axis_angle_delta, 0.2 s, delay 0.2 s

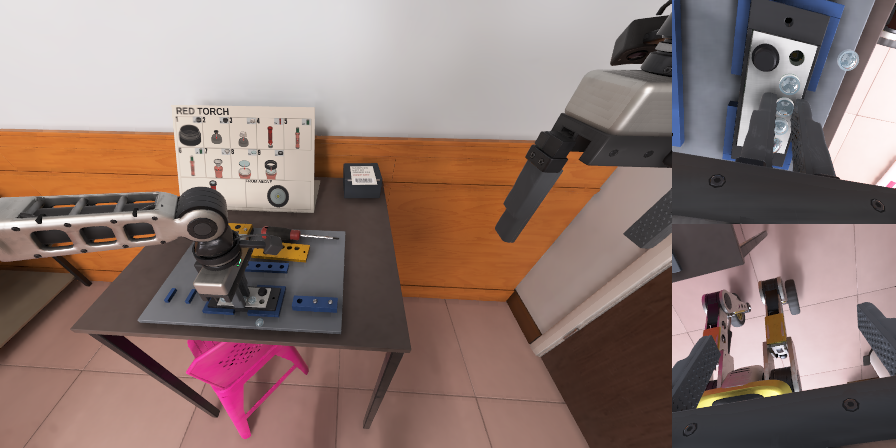R 301 -205 314, 0 0 -100, 0 -100 0, 110. L 374 208 43, 0 0 -100, -100 -1 0, 14. Base. Camera 124 5 461, 75 5 -66, 6 -100 0

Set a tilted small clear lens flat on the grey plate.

left position: 0.0 0.0 0.2; gripper: 2.9
base: 0.0 0.0 0.0
